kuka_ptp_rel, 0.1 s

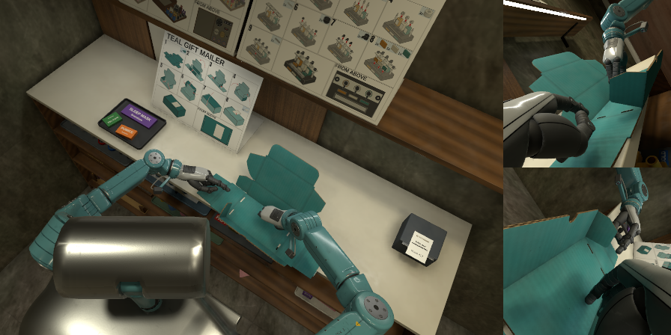R joints 67 28 -87 87 74 -38 -40, 506 -31 817, 29 1 -96, 0 100 1, 40, tips 12 8 124, 14 82 125, 6 43 73. L joints 22 35 -20 76 107 -57 -70, 488 202 807, 8 -55 -83, -55 68 -49, 0, tips 32 -78 94, 29 -110 121, 5 -40 64. Torso joints 312. Base. Camera 17 -193 1945, 47 25 -85, 53 -84 5

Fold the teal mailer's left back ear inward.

R: GRIP(47.2)
L: PTP_REL {A1 0.94, A2 0.03, A3 -0.85, A4 -0.50, A5 -1.31, A6 1.60, A7 4.50}
